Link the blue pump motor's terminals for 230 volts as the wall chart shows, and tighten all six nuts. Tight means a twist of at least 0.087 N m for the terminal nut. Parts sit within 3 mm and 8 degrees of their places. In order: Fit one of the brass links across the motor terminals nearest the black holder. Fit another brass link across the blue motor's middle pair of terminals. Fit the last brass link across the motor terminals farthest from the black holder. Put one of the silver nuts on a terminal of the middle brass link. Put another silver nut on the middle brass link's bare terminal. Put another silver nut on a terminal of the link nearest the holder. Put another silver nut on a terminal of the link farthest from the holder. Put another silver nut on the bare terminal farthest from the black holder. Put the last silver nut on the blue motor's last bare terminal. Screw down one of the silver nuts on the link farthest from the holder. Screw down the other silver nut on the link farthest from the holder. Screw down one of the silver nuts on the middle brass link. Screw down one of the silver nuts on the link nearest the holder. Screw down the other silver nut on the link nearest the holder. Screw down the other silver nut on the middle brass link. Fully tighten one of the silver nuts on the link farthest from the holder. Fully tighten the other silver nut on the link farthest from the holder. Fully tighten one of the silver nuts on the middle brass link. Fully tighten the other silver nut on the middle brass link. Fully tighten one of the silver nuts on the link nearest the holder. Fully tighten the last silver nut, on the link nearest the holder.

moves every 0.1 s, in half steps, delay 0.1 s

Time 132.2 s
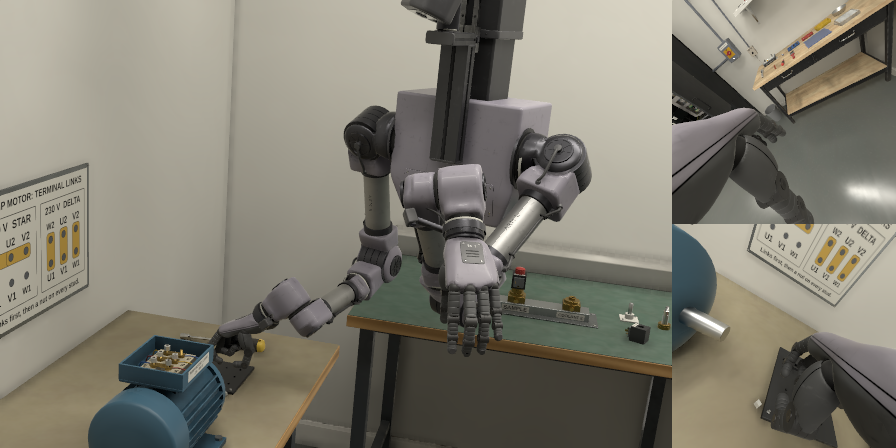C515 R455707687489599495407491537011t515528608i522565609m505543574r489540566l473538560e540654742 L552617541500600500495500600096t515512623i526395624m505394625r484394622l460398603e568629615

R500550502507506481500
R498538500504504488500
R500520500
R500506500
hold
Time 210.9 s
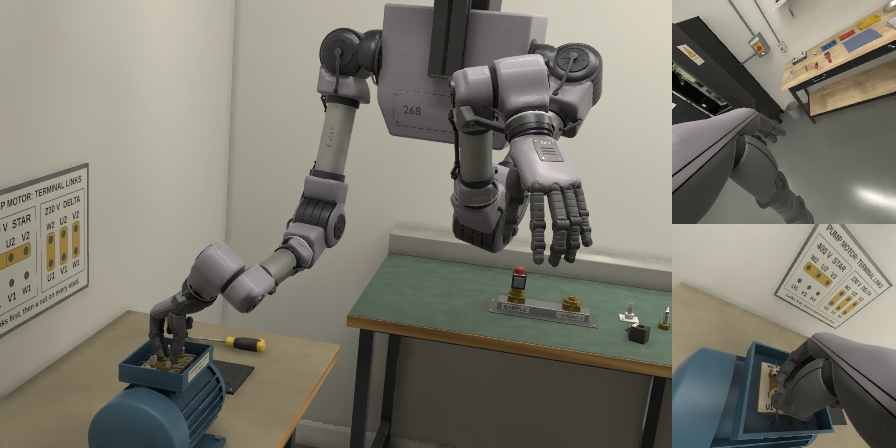C515 R434666613500600500421500561013t515533624i522561626m505561625r489540566l473538559e500612665 L568573512500600500477500597096t515512623i526395624m505394625r484394622l460398603e569585587

R477496504500476500500
R473498505500468500500
R475500506500464500500
R483500506500458500500
R492500504500444500500
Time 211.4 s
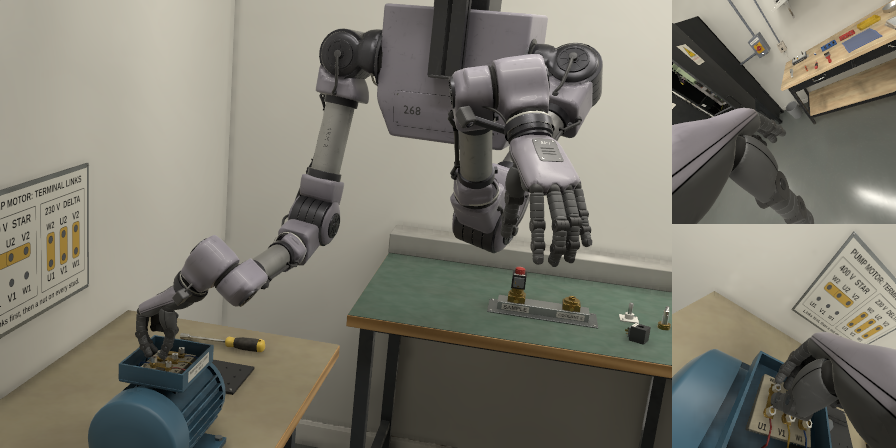C515 R428666615500600500407500538013t515533624i522561626m505561625r489540566l473538559e498612672 L567573512500600500477500597096t515512623i526395624m505394625r484394622l460398603e569585587

R499500504500430500500
R501502504498412499500
R501500504498398499500
R501500504497392501500
R499500502498392499500
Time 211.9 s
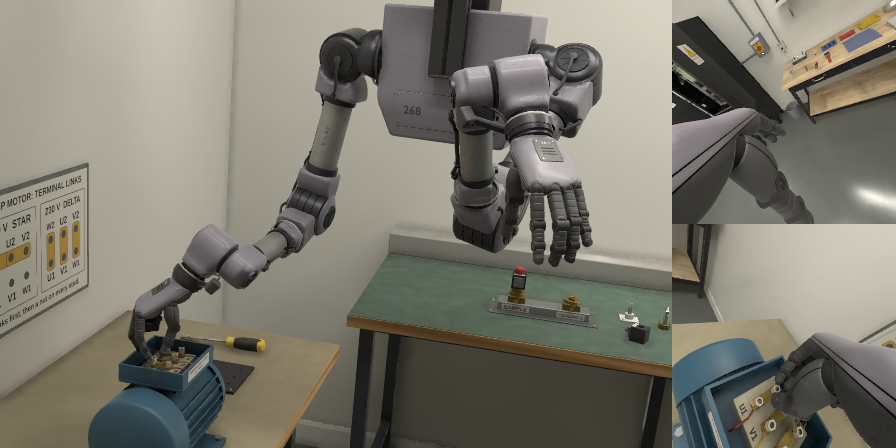C515 R428666616500600501408501461013t515533624i522561626m505561625r489540566l473538559e495612691 L568573512500600500477500597096t515512623i526395624m505394625r484394622l460398603e569585587

R497498501498392499500
R496498501498390499500
R497498501498394499500
R497498501499396497500
R496500499501394498500
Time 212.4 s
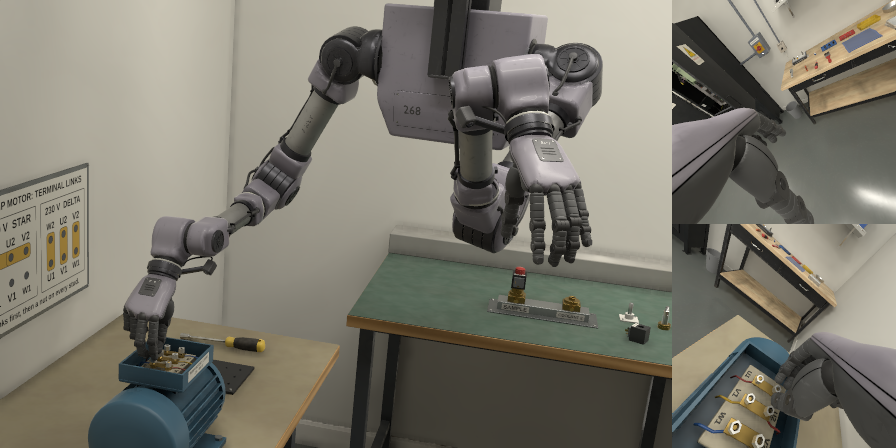C515 R427666616499600501484500401013t515533624i522561626m505561625r489540566l473538559e475602707 L568573512500600500477500597096t515512623i526395624m505394625r484394622l460398603e569585587

R496498499499394497500
R499498496499402496500
R501498496499416496500
R503502497501436496500
R502506501501452498500
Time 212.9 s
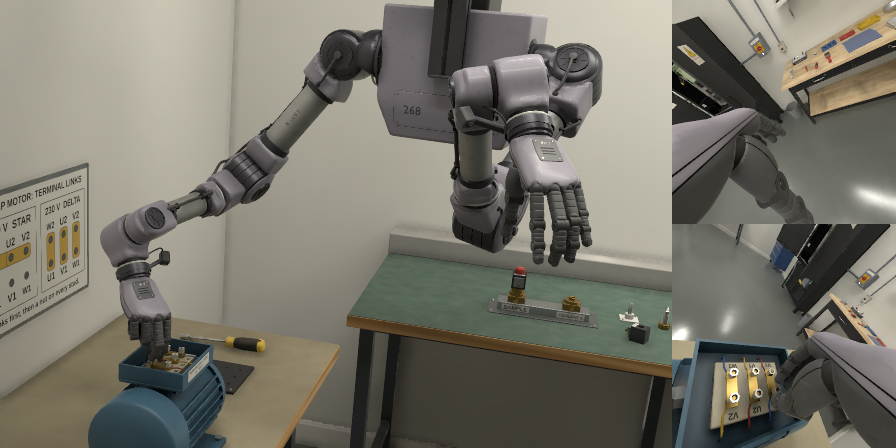C515 R427666616499600499565500424013t515533624i522561626m505561625r489540566l473538559e460596693 L567573512500600500477500597096t515512623i526395624m505394625r484394622l460398603e569585588

R502508501501468498500
R500508500503480499500t500501500i500497500m500498500
R500508500502488501500t500505500i499494500m500495500
Ri499493500m500495500
R502502501t500505500i499493499m500494500
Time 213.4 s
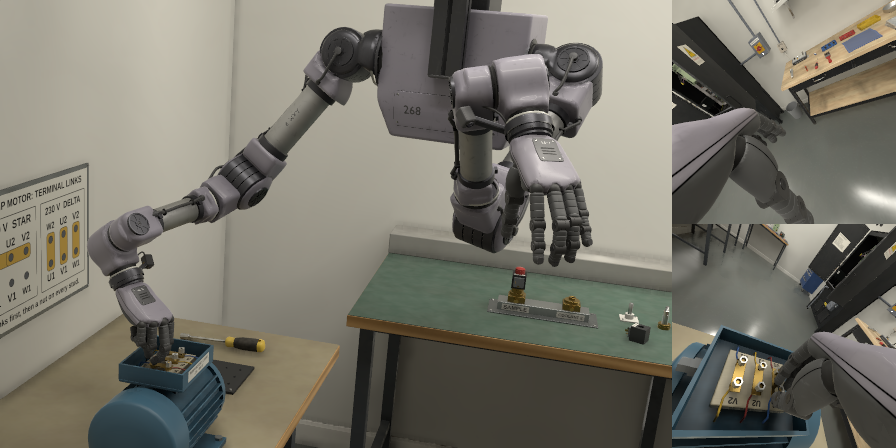C515 R427668616500600500581500441007t515536624i521558626m505558626r489540566l473538559e459597682 L567573512500600500477500597096t515512623i526395624m505394625r484394622l460398603e569585588

Rt500500499i500498499m500494500
Rt501507498i500495498m500497498
R499500502500502500500t502515494i499492497m500495496r500500497l500500498
R499500502500510500500t502517494
R500500500500518500500t501514495r500500497l500500497
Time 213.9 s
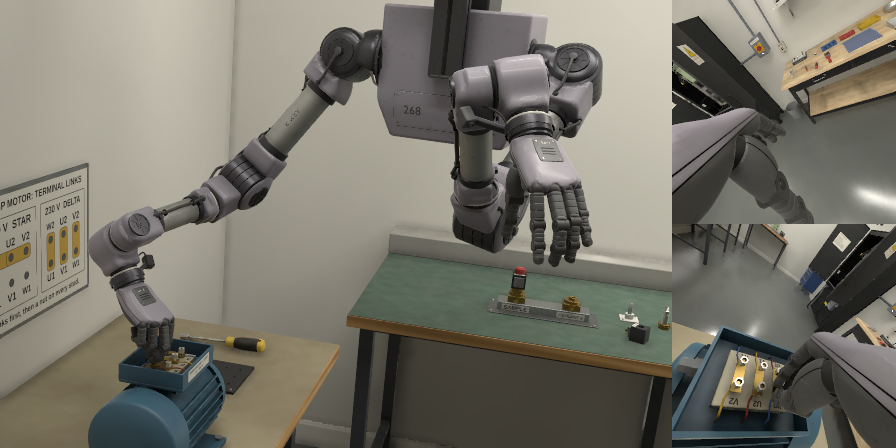C515 R427668616500600500580500440002t515538624i521554625m505555625r489540564l473538558e459597682 L567573512500600500477500597096t515512623i526395624m505394625r484394622l460398603e569585587

R500500500500530500500r500500497
R502500501500546500500m500494497r500500497l500500498
R502500501500562500500l500500498
R501500503498576499500t502515495i499491497m500493497r500501497l500500498
R502500501498586499500t503517493i499490496m500492496l500501498
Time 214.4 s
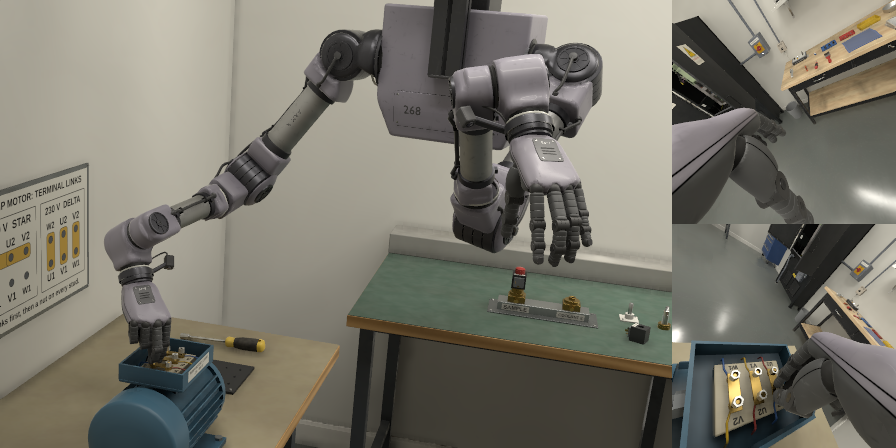C515 R427669616500600501548501412001t514538624i521554626m505555625r489540560l473538555e461597693 L567573512500600500477500597096t515512623i526395624m505394625r484394622l460398603e569585587

R502500501500588500500t503518493i499489496m500491496r500501497l500501498
R503500499499590502500m500491495r500501498l500501498
R503500499499590502500r500501498l500501498
R503500499499592502500r500501499
R501500496499592502500
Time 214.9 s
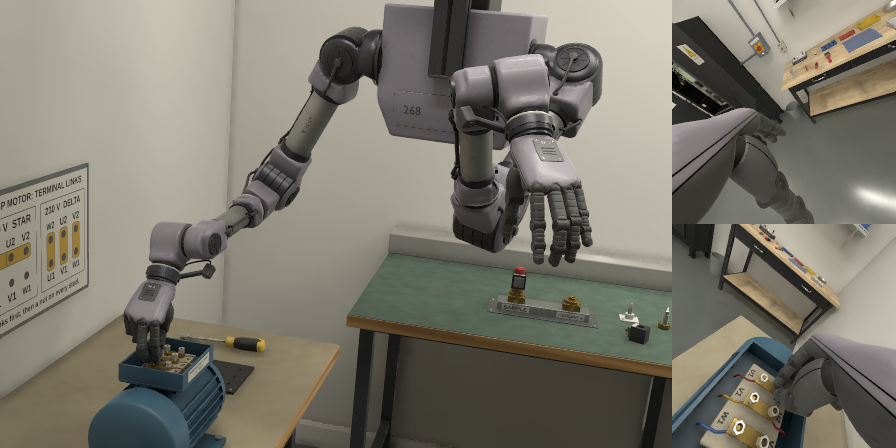C515 R428669616501600500468500405000t515540623i521554626m505556625r488542556l472539552e475602706 L568573512500600500477500597096t515512623i526395624m505394625r484394622l460398603e569585587

R501500496501592503500
R501500496502592501500
R499500497502592501500
R499500497501592503500
R499500497501592503500
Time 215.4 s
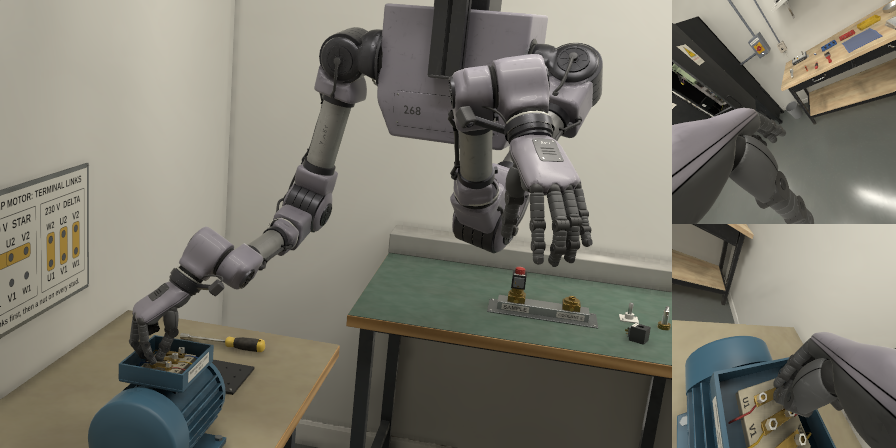C515 R428669615501600500407501462000t515540624i521554626m505555625r488542556l472540551e493611695 L568573512500600500477500597096t515512623i526395624m505394625r484394622l460398603e569585588

R499498497502590501500
R499498497502592501500
R496498499502592501500
R496498499503592499500
R498498499503590499500
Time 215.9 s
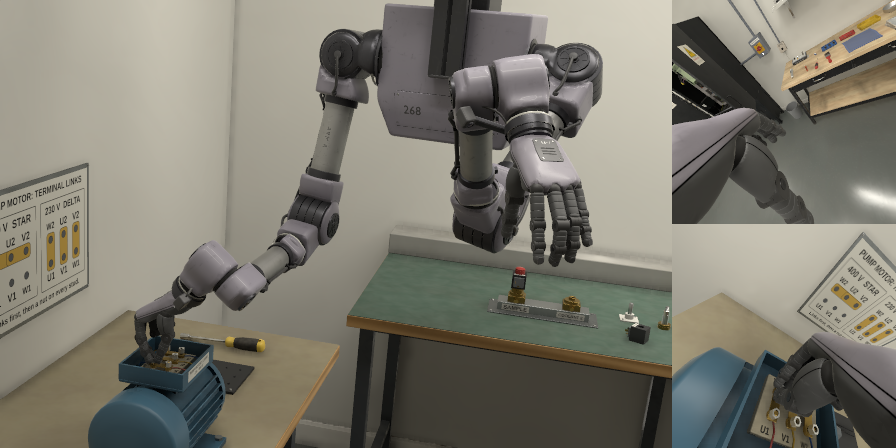C515 R427669615500600499410500544000t515539624i521554626m505555625r488542556l472540551e497612673 L568573512500600500477500597096t515512623i526395624m505394625r484394622l460398603e569585588

R497498501502588501500
R497498501502580501500t503514495i499491496m500492496r500501500
R497498501503566499500t501505499i500497499m500497499
R499498504501554498500t500499500i500501500m500501500r500499500
R499498502501540498500r500499500
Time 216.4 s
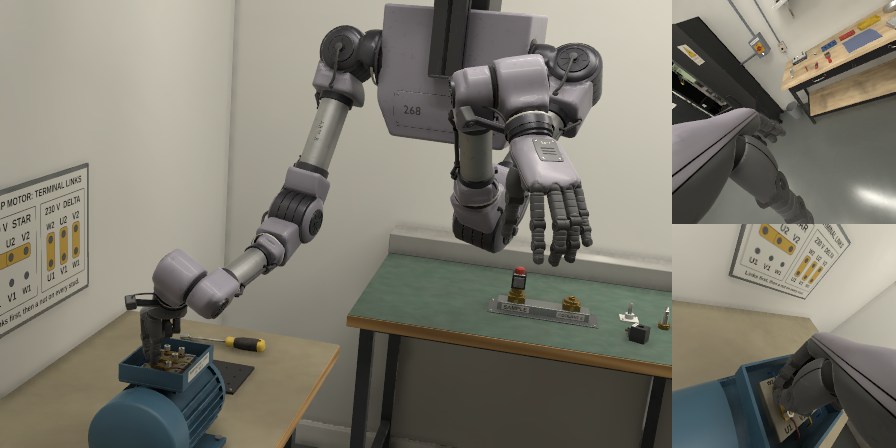C515 R426669615500600500462500593002t515538624i521554626m505555625r488543556l472540551e488606654 L567573512500600500477500597096t515512623i526395624m505394625r484394622l460398603e569585588

R501498503503524499500t500500499i500501500m500501500
Ri500501500m500501500
R502500501500502500500t500499500i500503500m500503500
Rt500498500i500504500m500504500
Rt500497500i500504500m500505500
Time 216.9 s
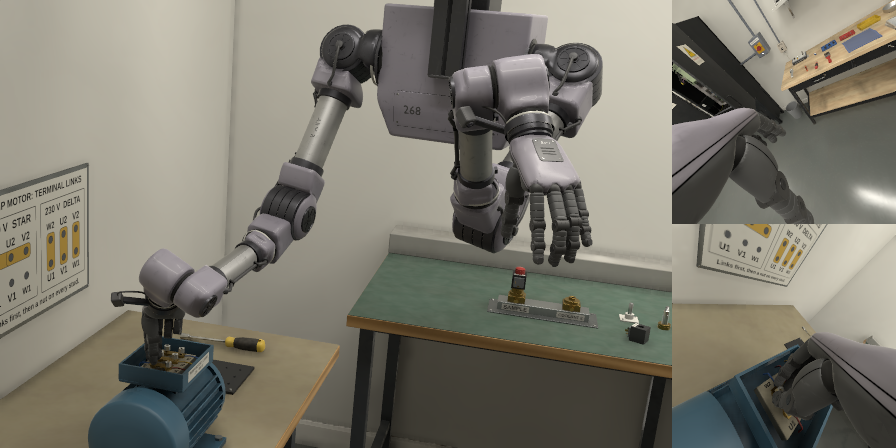C515 R426668615500600500478500597007t515536624i521557626m505558625r488542556l472540551e485604650 L567573512500600500477500597096t515512623i526395624m505394625r484394622l460398603e569585587

Rt500498499
Rt500501500i500501500m500504501
R499500502500498500500i500499500m500504501
R499496502500492500500t500501500m500504501
R501492503500482500500m500504501
R503490499500472500500
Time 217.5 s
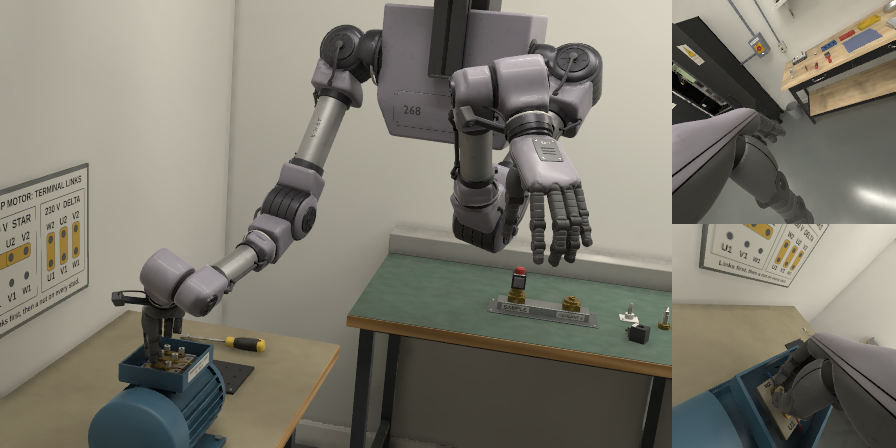C515 R426668615500600500475500597011t515535624i522560626m505561624r488542556l472540551e485604651 L567573512500600500477500597096t515512623i526395624m505394625r484394622l460398603e569585587

R503490499500458500500m500500501
R503494499500442500500i500502499m500498500r500499503l500499502
R502500501500426500500t500499501m500497500r500499505l500499504
R504500501498410499500i500502500r500498506l500499505
R504500501498400499500t500499501r500499506l500499505
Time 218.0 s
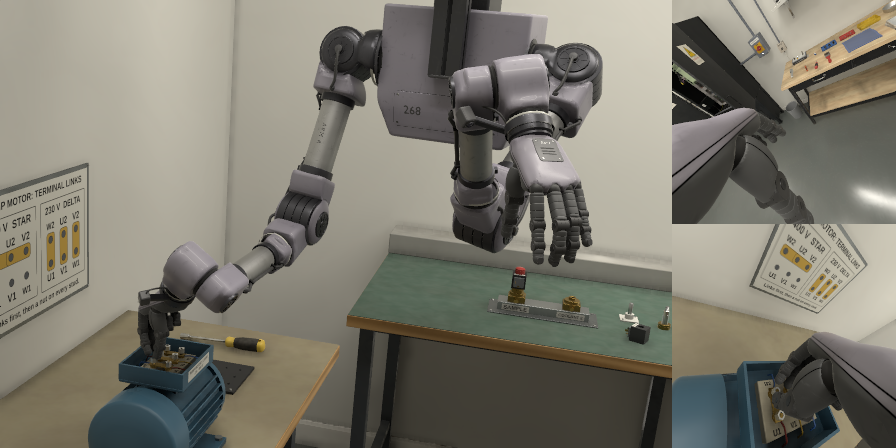C515 R427666615500600500434500575012t515535624i522560625m505562625r488541559l473539553e492609661 L568573512500600500477500597096t515512623i526395624m505394625r484394622l460398603e569585587

R501500503499398502500r500499505l500499504
R499500502499396502500t501499500r500500503
R499500502498396499500
R499500504498396499500l500500501
R499500504498398499500
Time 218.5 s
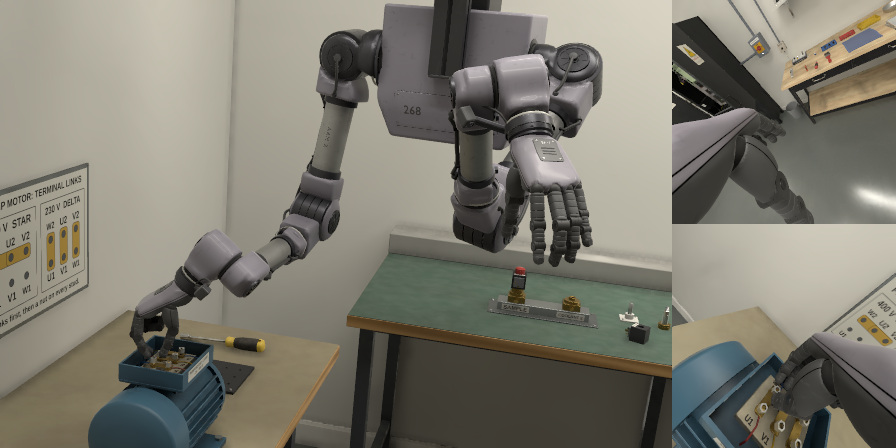C515 R428666615500600501401500490013t515533625i522561626m505561625r489540565l473538559e497612686 L568573512500600500477500597096t515512623i526395624m505394625r484394622l460398603e569585587

R499500502498398499500
R497498501498396499500
R497498501498394499500r500500501
R496498501499398497500
R496500501499398496500
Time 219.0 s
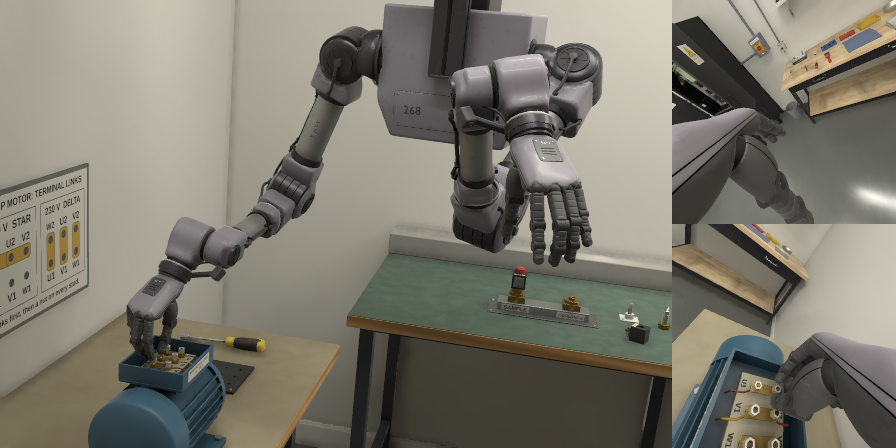C515 R427666616499600501453501412013t515533624i522561626m505561625r489540566l473538559e481605705 L567573512500600500477500597096t515512623i526395624m505394625r484394622l460398603e569585587

R496498501499396496500
R496496499499396497500
R497496497499396497500
R497498497499402496500
R499498496499412496500
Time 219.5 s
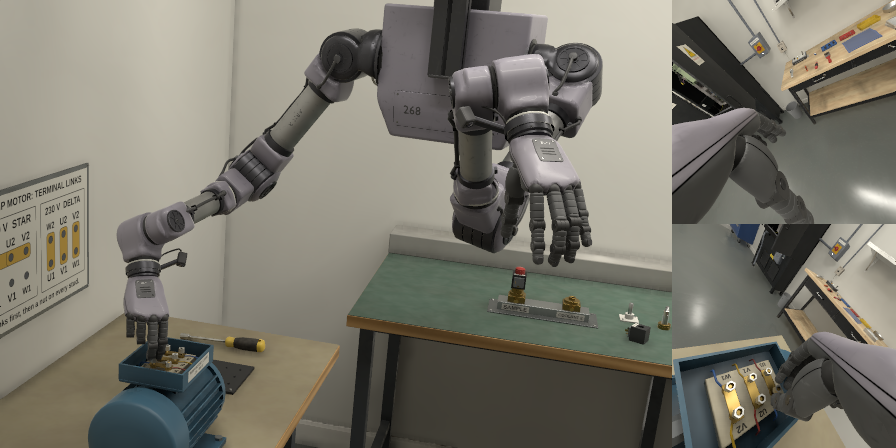C515 R427666616498600501544501410013t515533624i522561626m505561625r489540566l473538559e462597698 L567573512500600500477500597096t515512623i526395624m505394625r484394622l460398603e569585588

R503500497499430496500
R503504499501446496500
R500506500503462499500
R500508500502474501500
R502508501501484498500t500503500i500496500m500497500
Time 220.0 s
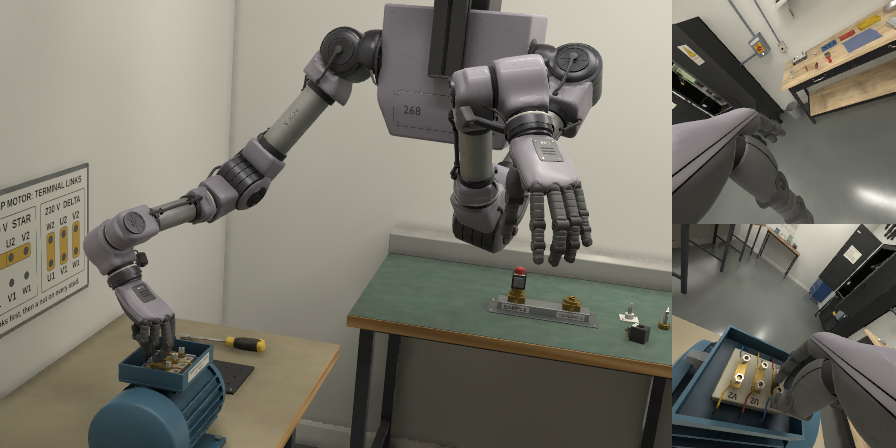C515 R427667616500600499588500452013t515533624i522561626m505561625r489540566l473538559e459597678 L567573512500600500477500597096t515512623i526395624m505394625r484394622l460398603e569585588

R500506500501492498500t500505500i499494500m500495500
Ri499494500m500495500
Rt500505500i499493500m500495500
Rt500503499i500497499m500499499
R500500500500502500500t501510496i500494497m500496497r500500498l500500498
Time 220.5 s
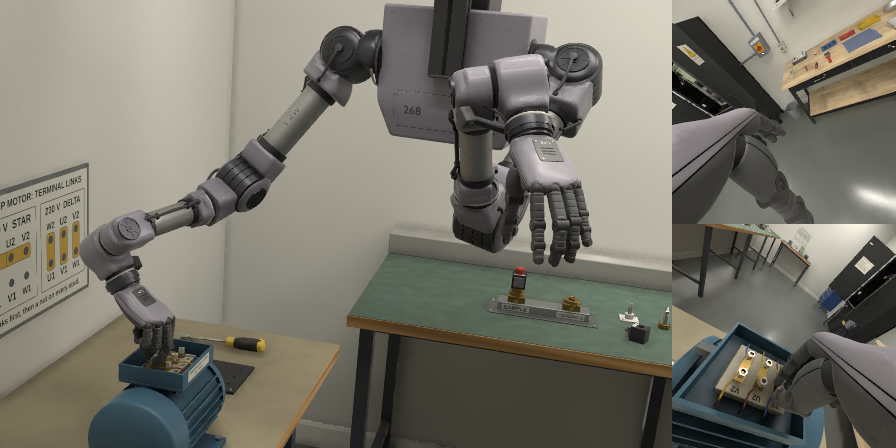C515 R427669616500600500591499459005t515536625i521556626m505556626r489540566l473538559e459596674 L568573512500600500477500597096t515512623i526395624m505394625r484394622l460398603e569585587

R500500500500506500500t502517493i499492496m500493496r500500497
R500500500500514500500t501514495i500494497m500494497l500500497
R500500500500526500500r500500497
R500500500500540500500m500493497r500500497l500500498
R500500500500556500500l500500498
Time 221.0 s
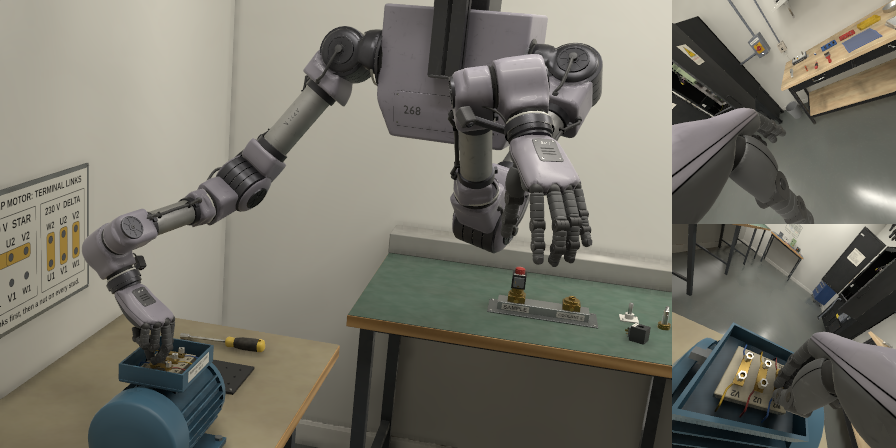C515 R427669616500600500586500450001t516538624i521553625m505556625r489540563l473538557e459597678 L567573512500600500477500597096t515512623i526395624m505394625r484394622l460398603e569585587

R502500501499572502500r500500497l500500498
R502500501499586502500
R502500501500594500500t501513495i500494498r500501497l500501498
R502500501500596500500t501515495i499493498m500491496r500501497l500501498
R502500501499594502500t501516493i499492497m500490495l500501498
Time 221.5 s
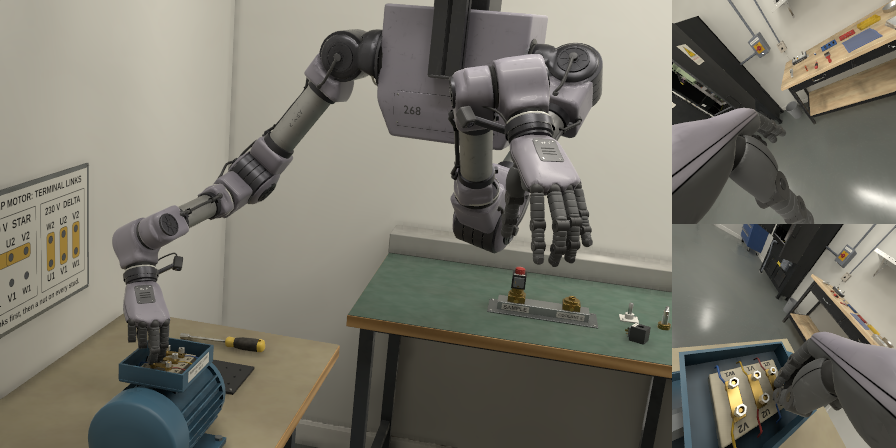C515 R427669616500600501533501406001t516539624i521554625m505556625r489540559l473538554e464598699 L568573512500600500477500597096t515512623i526395624m505394625r484394622l460398603e569585587

R503500499499594502500t501517493r500501498l500501498
R501500498499596502500m500488494
R499500497499596502500t501515494r500502499l500501499
R498502499501598503500
R498502499502598501500i500496499m500486493
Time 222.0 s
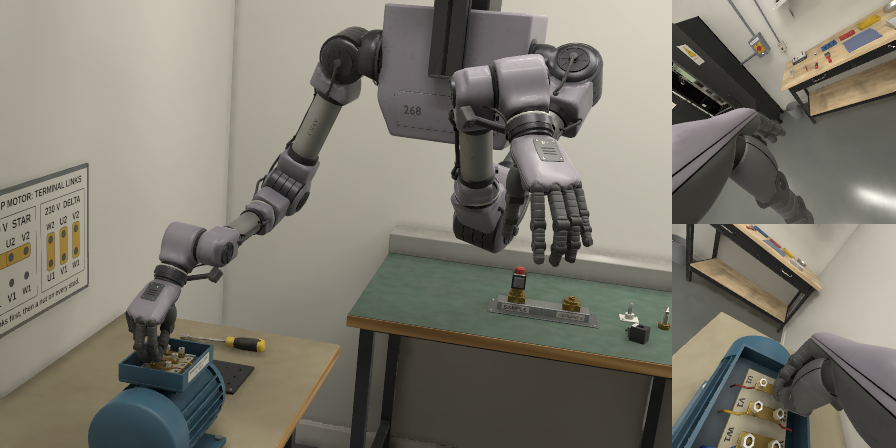C515 R428668615501600500448500414000t516542623i521550624m505557626r488542556l472539551e483606704 L568573512500600500477500597096t515512623i526395624m505394625r484394622l460398603e569585587

R498502499502594501500
R498504499502598501500
R500508500502596501500t501512495i500495498m500491496
R499508502502598501500
R499508502503596499500
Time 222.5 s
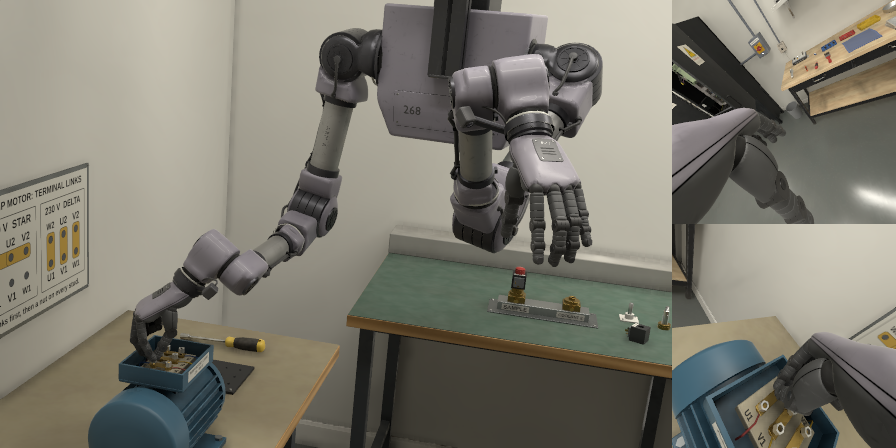C515 R427668614500600499401500488000t515544622i521550624m505556625r488543556l472540551e497612686 L567573512500600500477500597096t515512623i526395624m505394625r484394622l460398603e569585588

R499508502503596499500
R499508502503596499500m500491495
R499508502503596497500t503513495
R499508502501590496500
R501508504501580498500t503511496i500494498m500492496r500500501
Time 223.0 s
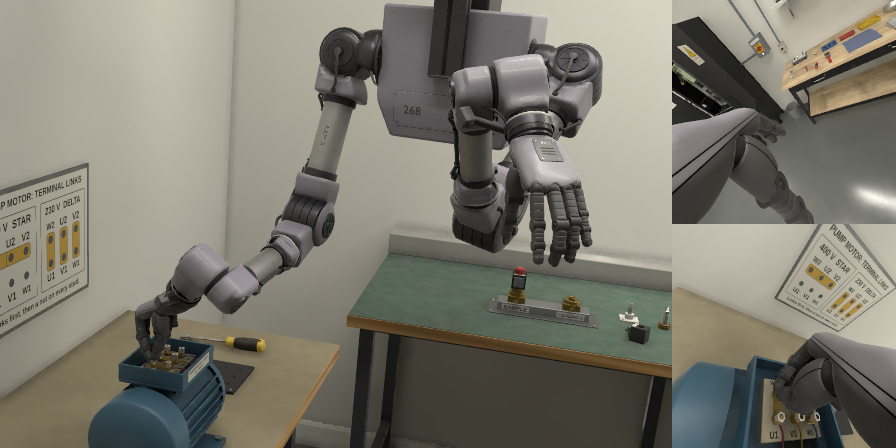C515 R426668614499600499427500569000t514544622i521551624m505556625r488543556l472540551e494610663 L567573512500600500477500597096t515512623i526395624m505394625r484394622l460398603e569585588

R502508505501566498500t503503499i500500499m500497498r500498504l500499503
R503508503501550496500t502493501i501507500m500503499r500497507l500499504
R503508503501534496500t501489502i501510501m500505500r500499506l501497506
R503508503501520496500t501487503m500505501r500499506l500498506
Rt500489502m500504501r500500504
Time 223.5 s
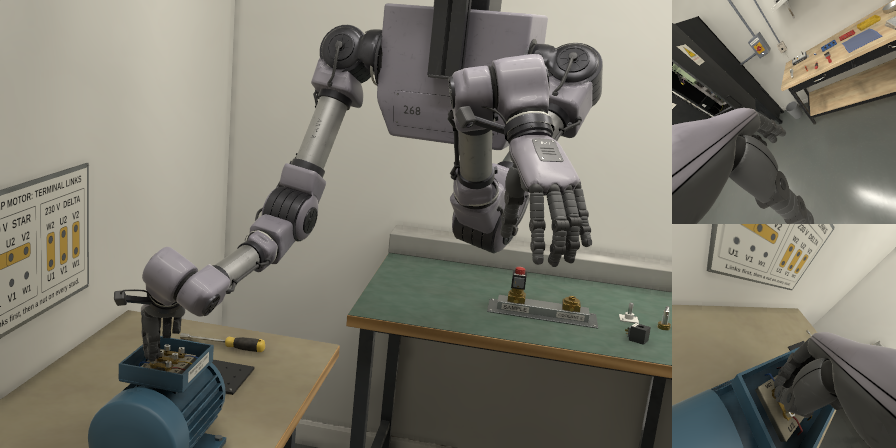C515 R426668615499600499474501597003t515540622i521557624m505558624r489541562l473538555e485604651 L567573512500600500477500597096t515512623i526395624m505394625r484394622l460398603e569585588

Rt500495501r500499503l500501502
Rt499500500
Rt500502500m500503501
R503500503500498500500
R505494504500492500500m500503502
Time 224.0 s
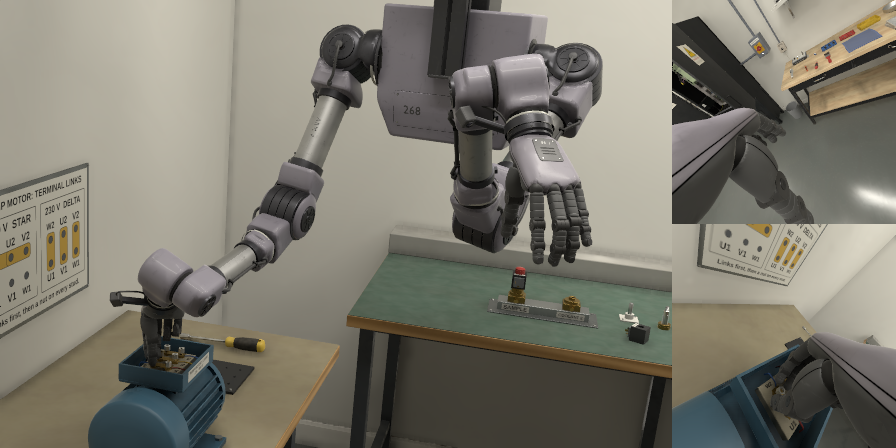C515 R426668615500600500477500597014t515532624i522561625m505560624r489540566l473538559e484604650 L567573512500600500477500597096t515512623i526395624m505394625r484394622l460398603e569585587

R506492502500482500500t500501500m500503502
R503490499500472500500
R503492499500458500500
R500494500500444500500m500500499
R502498501500430500500m500499499
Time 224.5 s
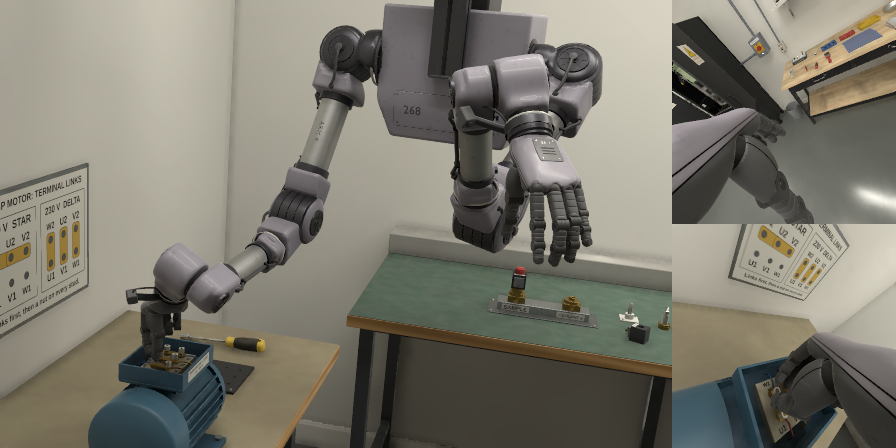C515 R427666615500600500452500588014t515533624i522561625m505563626r489540566l473538559e489607655 L567573512500600500477500597096t515512623i526395624m505394625r484394622l460398603e569585587

R504500499500414500500m500498499
R504502501500406500500m500499500
R501500503500404500500
R499498502497404501500
R501500503497402501500
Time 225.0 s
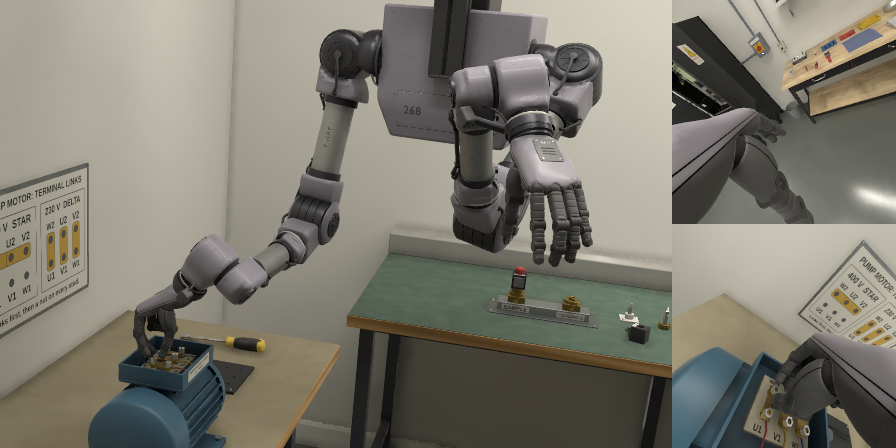C515 R428666615501600501403500524013t515533624i522561625m505561625r489540566l473538559e497612674 L568573512500600500477500597096t515512623i526395624m505394625r484394622l460398603e569585587

R501502504498402499500
R497500501498402499500
R497498501498402499500
R497500501498402499500
R497500501498404499500
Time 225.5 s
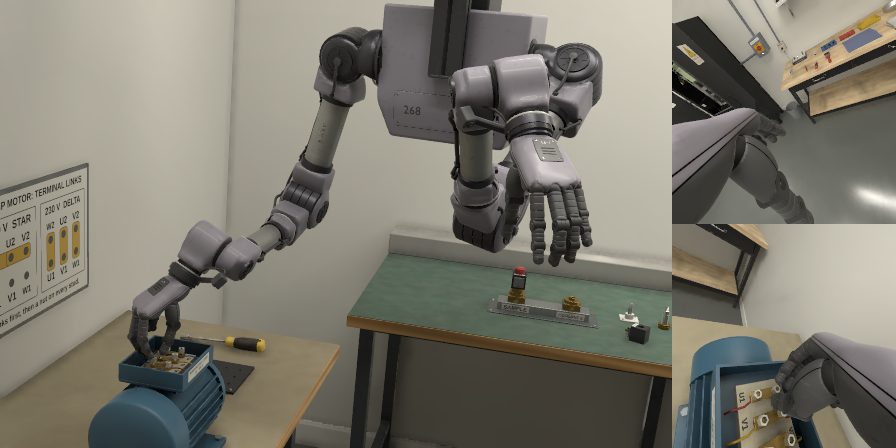C515 R428666616500600501422500437013t515533624i522561625m505561625r489540566l473538559e492610698 L567573512500600500477500597096t515512623i526395624m505394625r484394622l460398603e569585587

R497498501499402497500
R497498501499402497500
R496498501499402497500
R496500501499402497500
R496498499499402496500
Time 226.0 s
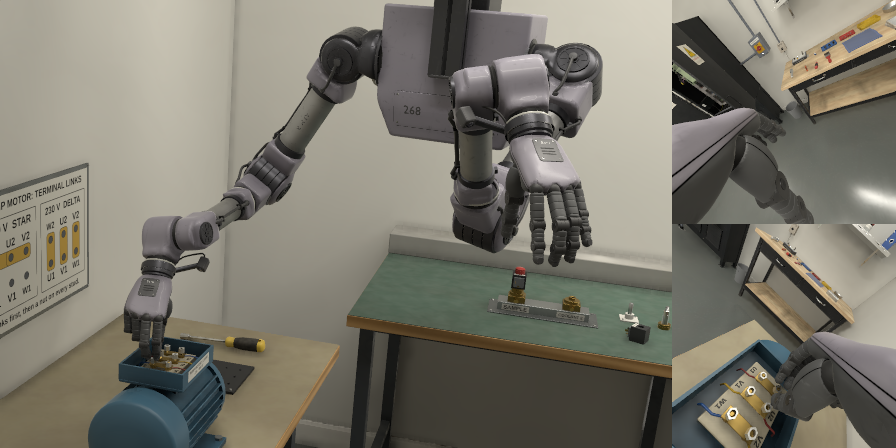C515 R427666617498600501502501400013t515533624i522561625m505561625r489540566l473538559e470600707 L567573512500600500477500597096t515512623i526395624m505394625r484394622l460398603e569585587

R497498497499406496500
R498496495499418496500
R501500498499432497500
R503504499501446498500
R503508499501462498500
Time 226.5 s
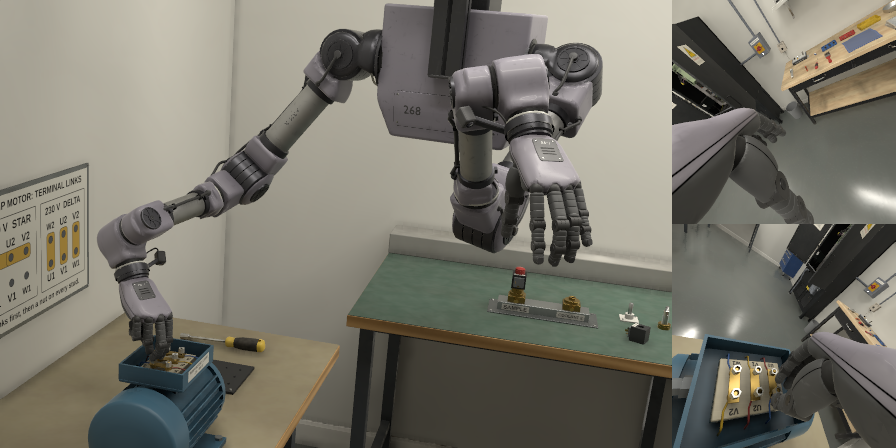C515 R427667616499600499570500429013t515533624i522561625m505561625r489540566l473538559e459596691 L567573512500600500477500597096t515512623i526395624m505394625r484394622l460398603e569585588

R501508498501474498500
R500508500503484499500t500503500i500497500m500497500
R500506500t500505500i500495500m500495500
R500504500t500505500i499495500m500495500
Rt500505500i499494500m500495500
